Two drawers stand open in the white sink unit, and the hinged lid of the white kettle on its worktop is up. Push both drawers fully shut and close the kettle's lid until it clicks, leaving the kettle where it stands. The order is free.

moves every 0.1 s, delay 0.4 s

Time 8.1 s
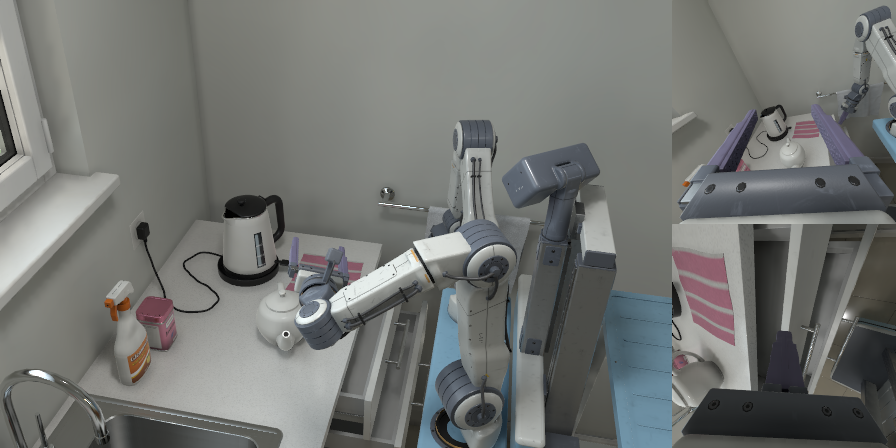C533 R556821654449586503583550474000e589696641 L494700539498507600597525500080e562671491

R497546482494510499500
R486531490496507500500
R476517498498505500500
R465507505500504502500
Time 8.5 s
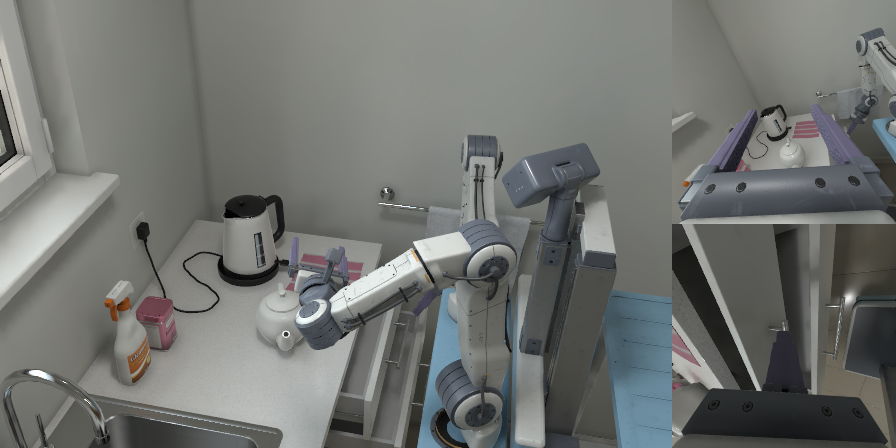C533 R562842647449586501576545453000e596716655 L494700539498507600597525500080e562671491

R458502509500504503500
R449501512501505506500
R446500513500506506500
R450500512501506506500
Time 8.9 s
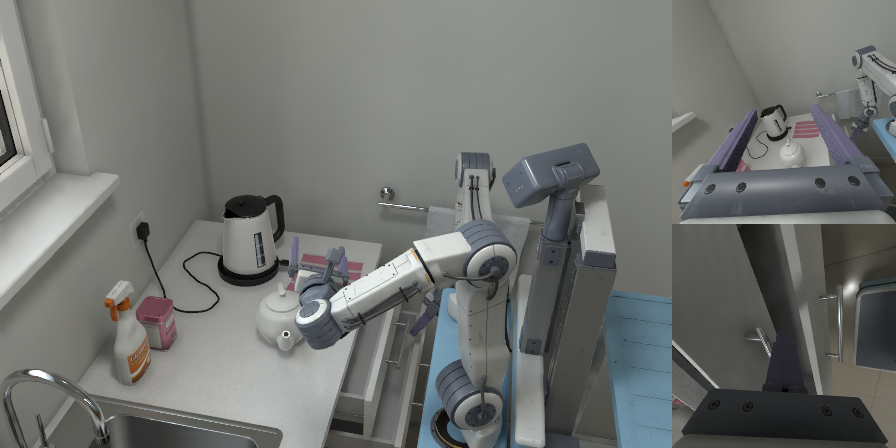C533 R557852643450586501572543445000e588726659 L494700539498507600597525500080e562671491

R457499510501505505500
R469499507501503504500
R478499505
R484499504
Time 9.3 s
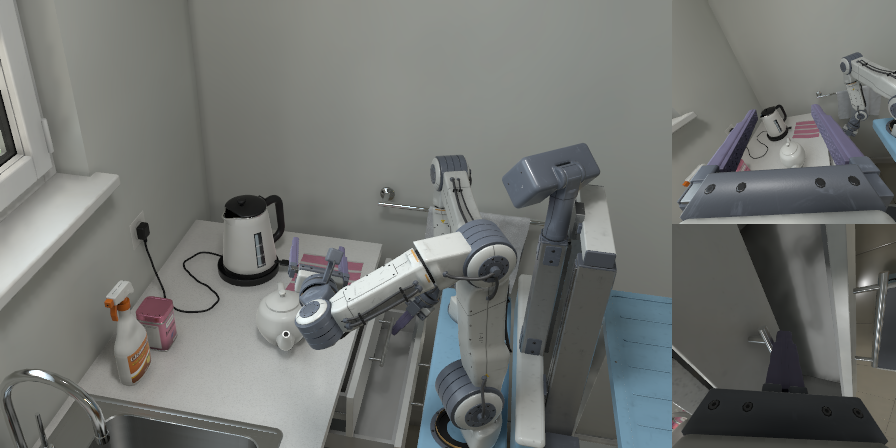C533 R541853647445583505566547441000e571728659 L494700539498507600597525500080e562671491

R486499503
R488500503
R488500502
hold
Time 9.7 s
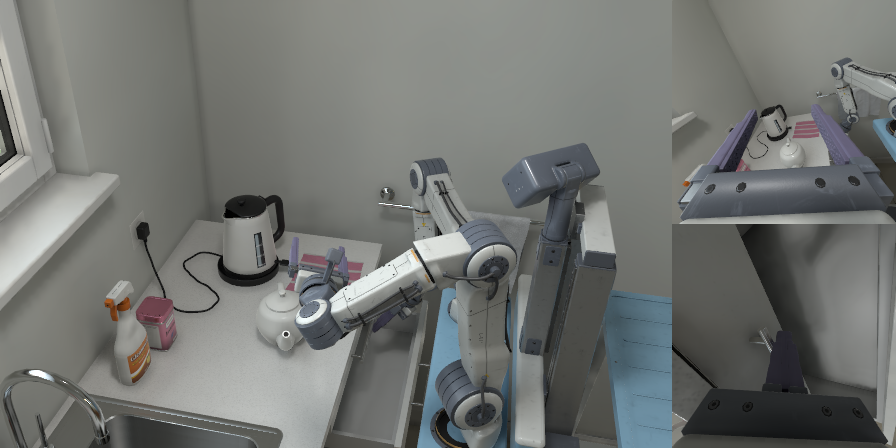C533 R530853650442581508562550439000e563729657 L494700539498507600597525500080e562671491

R493499502500500501500
R493499502
hold
hold
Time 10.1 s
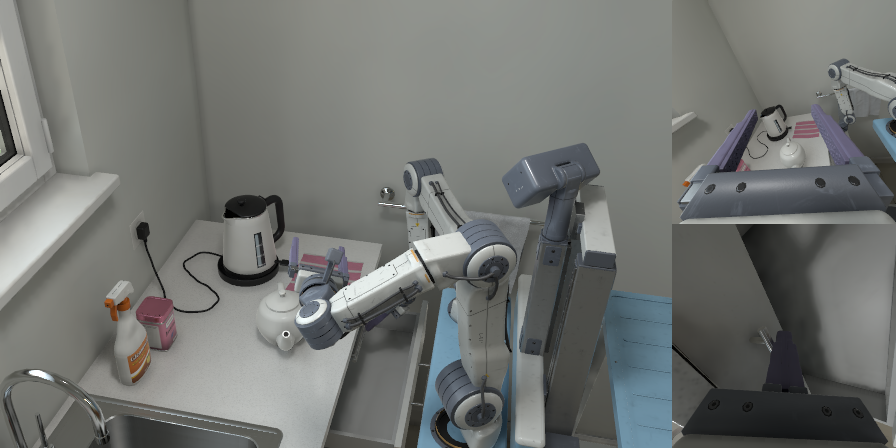C533 R527853651442581507562549438000e560728655 L494700539498507600597525500080e562671491

R503500500501500500500
R515501497
R535503493501500498500 L500500500
R552505488500500497500
R561506487500500497500
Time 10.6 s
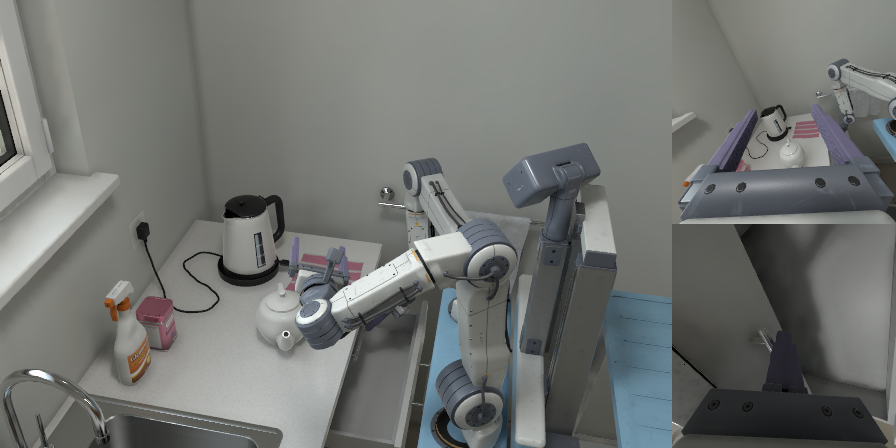C533 R527853651442581507561549438000e560728656 L494700539498507600597525500080e562671491

R564506485500500496500 L500500500
R565508485500500496500
R565511485500500496500
R563517486500500496500
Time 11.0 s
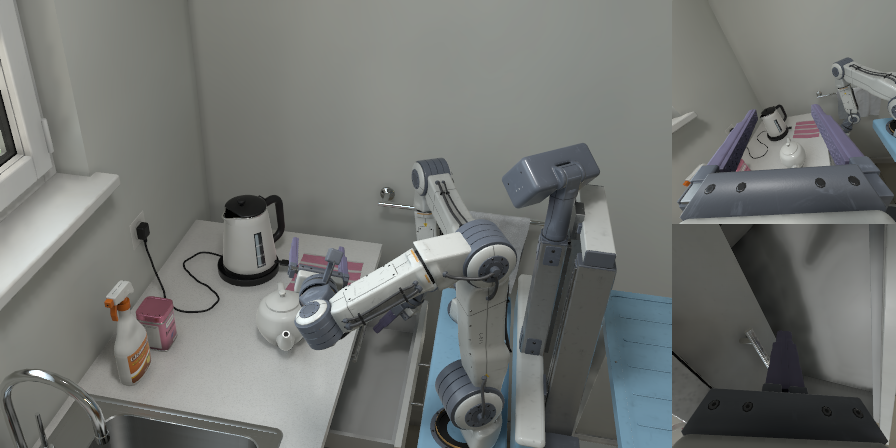C533 R539854648444583508563548439000e574730660 L494700539498507600597525500080e562671491

R559525487
R550537488500500497500
R541548490
R529556493
